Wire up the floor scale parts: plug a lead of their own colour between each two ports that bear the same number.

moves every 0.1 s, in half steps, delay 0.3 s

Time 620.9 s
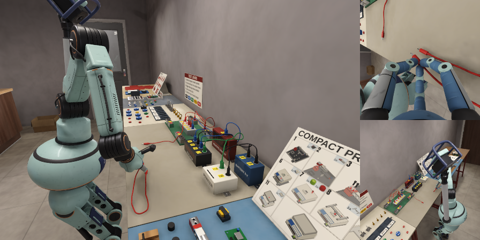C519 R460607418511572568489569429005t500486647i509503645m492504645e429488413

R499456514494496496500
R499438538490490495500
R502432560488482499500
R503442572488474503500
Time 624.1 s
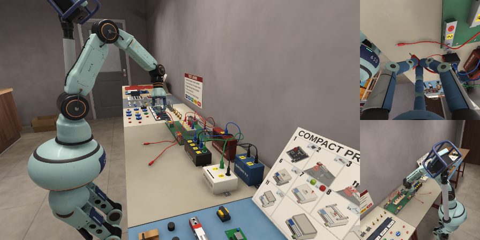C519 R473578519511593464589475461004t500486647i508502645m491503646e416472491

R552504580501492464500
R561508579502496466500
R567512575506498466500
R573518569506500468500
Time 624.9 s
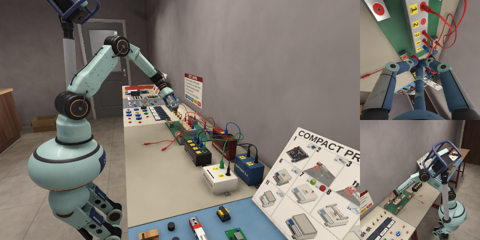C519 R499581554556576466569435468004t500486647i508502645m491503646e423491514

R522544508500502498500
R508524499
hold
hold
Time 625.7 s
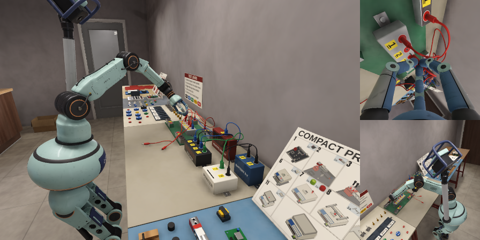C519 R511593562562571467562430464004t500486647i508502645m491503646e430504522

R498526498489498489500
R500512496496500496500
R502508494
R502508494
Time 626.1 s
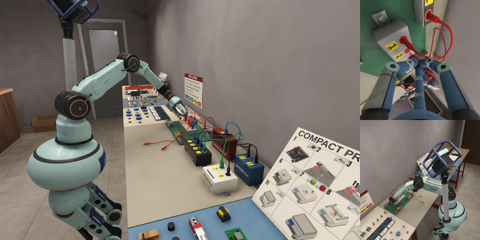C519 R511597562566565463557424469004t500486647i508503645m491503646e429508525

R502510496
R502508498
R500506498
R500506500
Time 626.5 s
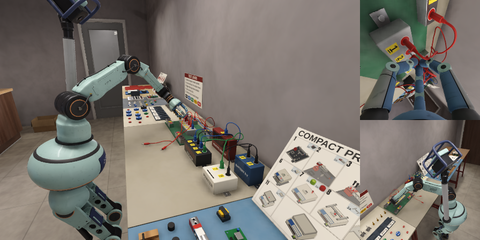C519 R512599561567564463556423469004t500486647i508503646m491503646e430509525

hold
R500504502
hold
hold
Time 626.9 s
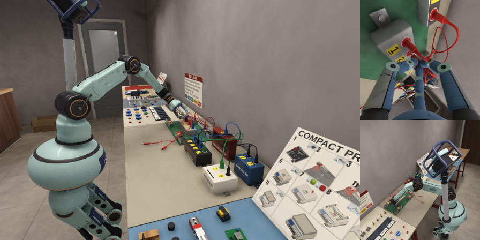C519 R512600560567564463556423469004t500486647i508503646m491503646e430510525

R500508500505500510500
R502510500511500519500
R502512500512500523500i491496495
R502514500512500523500m509495495
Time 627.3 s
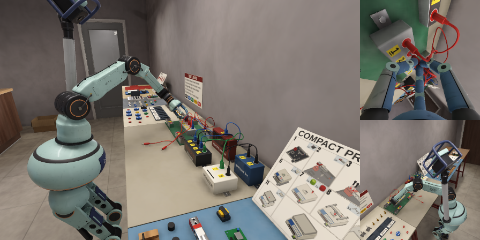C519 R512600561566565463557424469005t500486647i508504646m492504646e431509524

R502518502507500515500
R500520500
R500524500500500504500
R500530500
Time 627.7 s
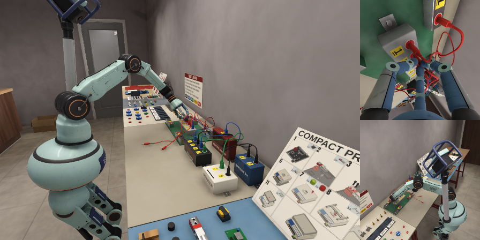C519 R512601561556577469567436463006t500486647i508506646m492506646e433508522

R502532500
R502534498
R504530498
hold
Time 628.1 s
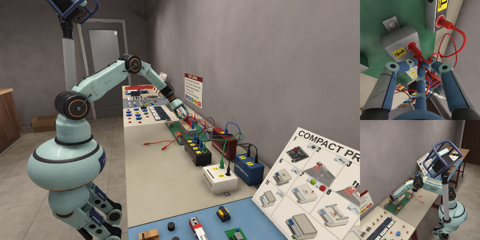C519 R511603561556577469568437463009t500486647i508509646m491510646e433509522

R504526498
hold
R504524498
R506518498
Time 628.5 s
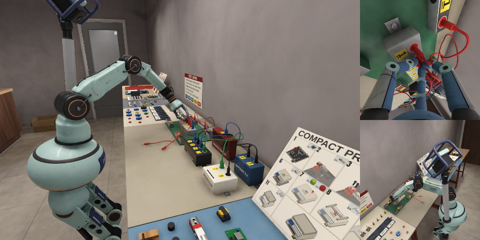C519 R511604561556577469567436463010t500486647i508510646m491510646e433509522

R506508496
R506500496
R506496498
R502494500i491496495m510495495
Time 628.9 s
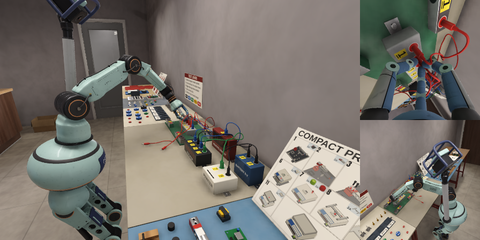C519 R511603561555577469568437463008t500486647i508507646m491508646e433509522

R500494500i491498496m510498496
hold
Rm508500497
Ri492500497
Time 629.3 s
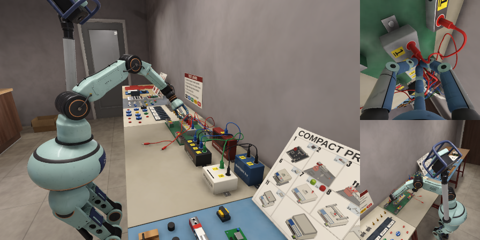C519 R512602561554578469569438463004t500486647i507503645m492503646e433508521

hold
Rt500496500i509506502m493506501
R502498500t500490499i517511501m485511500
Ri519512501m483512500
Ri511506500m490507500
Ri502501500m498501500
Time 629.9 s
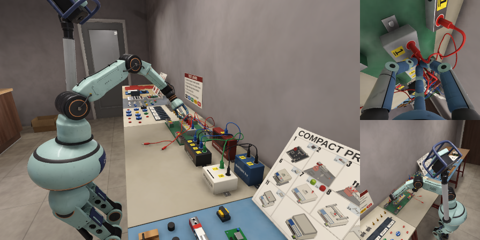C519 R512601561554578469569438463016t500482647i513507646m487507646e433507521

Rm502499501
Rm502498501
hold
R498500500
R498498500
R498496502
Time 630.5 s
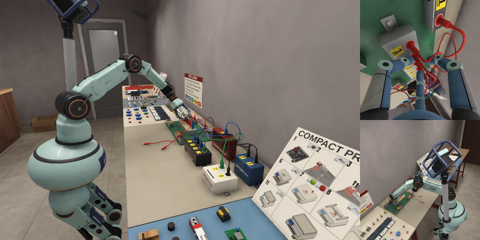C519 R512601561554578469569438463032t500476646i521513646m479512647e433507521

R496490504
R494482504
R490466501502500498500
R486446495502498498500
